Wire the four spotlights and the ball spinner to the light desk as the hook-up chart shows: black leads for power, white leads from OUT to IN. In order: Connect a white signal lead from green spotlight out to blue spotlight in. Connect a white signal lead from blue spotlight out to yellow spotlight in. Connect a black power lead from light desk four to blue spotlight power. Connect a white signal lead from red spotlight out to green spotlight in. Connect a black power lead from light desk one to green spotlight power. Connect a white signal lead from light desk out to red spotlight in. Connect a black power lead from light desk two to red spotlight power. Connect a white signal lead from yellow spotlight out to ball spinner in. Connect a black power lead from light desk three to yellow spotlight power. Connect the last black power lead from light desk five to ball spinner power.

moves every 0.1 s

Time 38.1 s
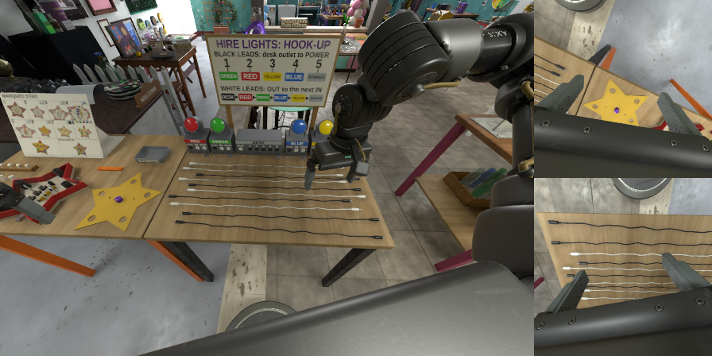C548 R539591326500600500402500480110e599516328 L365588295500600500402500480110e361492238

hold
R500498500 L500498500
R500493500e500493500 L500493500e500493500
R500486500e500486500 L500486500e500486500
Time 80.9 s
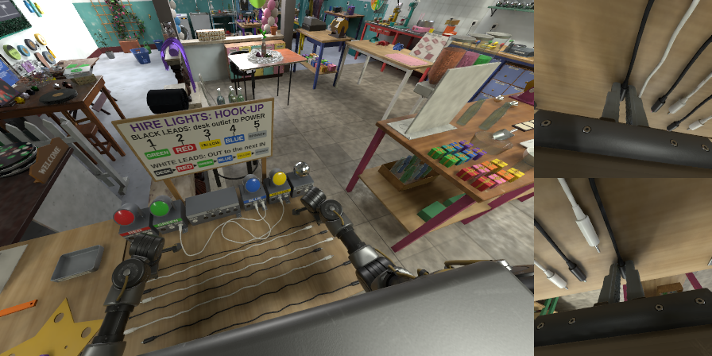C548 R560691353533594511469500595010e577640278 L387691297467594489530500405010e405642226

R500496500 L500495500501500501500
R499491500501500500500 L501490500502500501500
R496485499502499500500 L503485501503502502500e501501496
R493481499503496500500 L505481504505504502500
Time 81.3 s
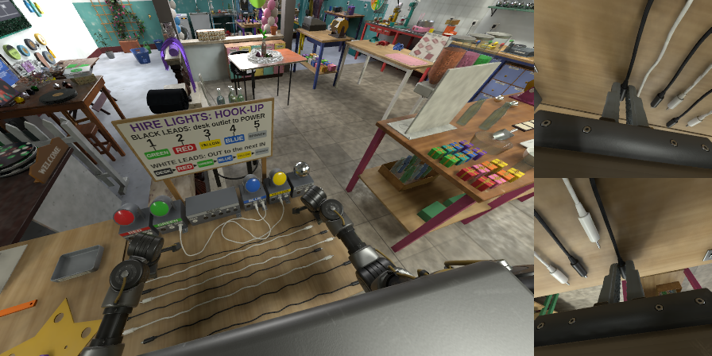C548 R559687353532594513468498595010e577640278 L388687297465594493529503404010e405642224

R488480500503492500500 L510480508506508503500
R482481501503488501500e492502497 L515482512506512503500
R477483502503485501500e491502497 L518484515506515503500
R475485502503483500500e493502498 L520486517507517502500
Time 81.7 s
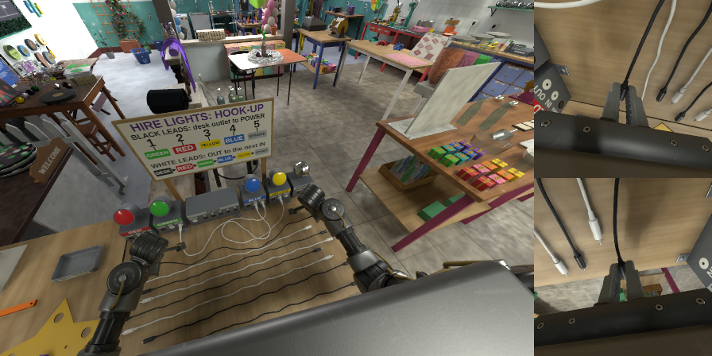C548 R552679353529593522453493588010e575641276 L394679302461592507513513402010e403642223

R475486502503483500500 L521487517507517502500
R474486502503483501500 L522486517507517502500
R473485502504482501500 L522485517507517502500
R473485501504482501500 L521486517506517502500
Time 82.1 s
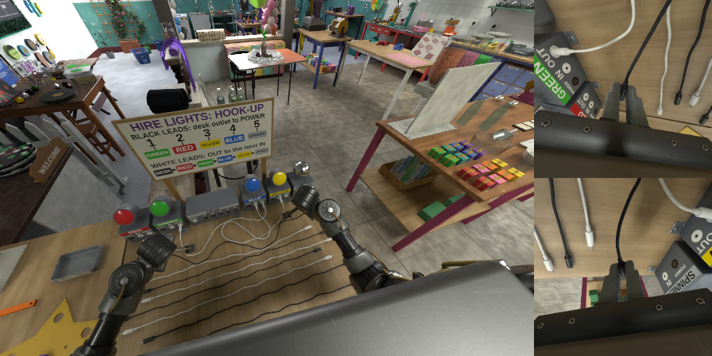C548 R541672354521592534432489572010e572642276 L403672310462589526487523404010e399640224

R474486501503482501500 L522486517506518502500
R474486501503482501500 L522486517507518502500
R473487501503483501500 L523487517506517502500
R471489500503483501500 L524489517505517502500
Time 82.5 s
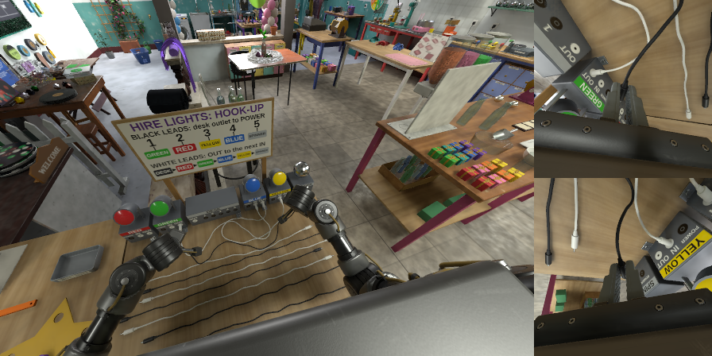C548 R529666354510590542415485551010e567642275 L413667317468584544462531413010e394638228

R469493500502482501500 L527492518504518501500
R468497499500482500500 L529496519502518499500
R467499498499482500500 L531498519500518499500
R466499498499482501500 L532499519500518499500
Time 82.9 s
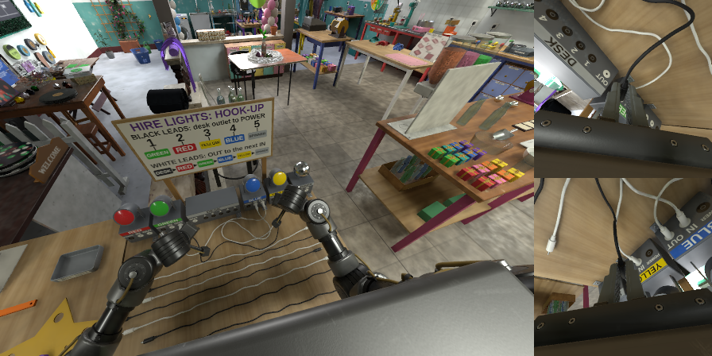C548 R515664354498590544405485526010e559643275 L425664325481583553440533427010e399640232

R466500498500482501500 L532499520500519499500
R466500497500482501500 L532500519500519499500
R467500497499482501500 L532500519500518499500
R466500497499482501500 L532499519500518499500e551504515
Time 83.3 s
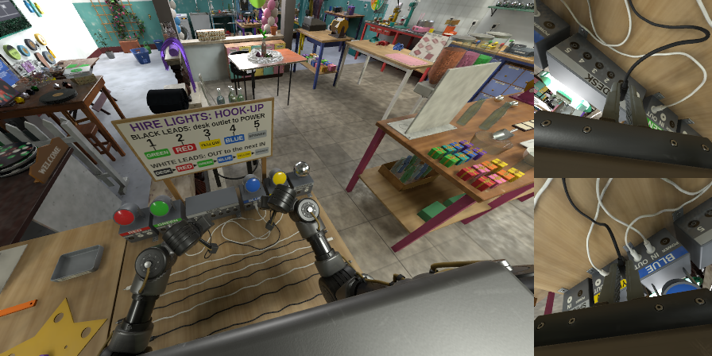C548 R500664353485590541401483500010e548642274 L439664333498583556423534447010e419645235

R466500497499482500500 L532500518500518499500e553500519
R467501498499483500500 L530501518499518499500e547497522
R470507499499486500500 L528506517498516499500e534495523
R476514501499489500500 L523512516497512499500e514494522
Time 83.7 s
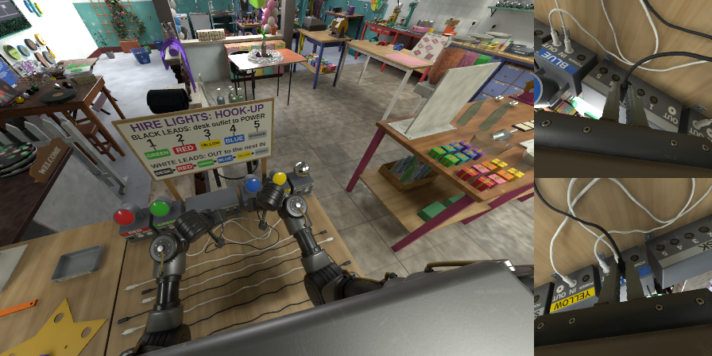C548 R486666353475591535404483476010e539640276 L452666341514584553412535468010e438644244

R482524504498493499500 L515522515495508500500e493496519
R487530507497497499500 L509530514493504500500
R491529508497499499500 L503531512493501500500
R494525508498500499500 L499526511495500501500
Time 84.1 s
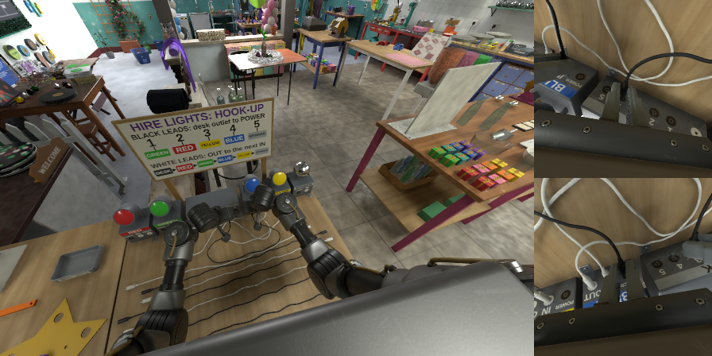C548 R480677355475592529406484470010e543638284 L457677347518588544410532472010e433642252

R497516507 L498517508
R499508505499500500500 L498509505499500500500
hold
hold
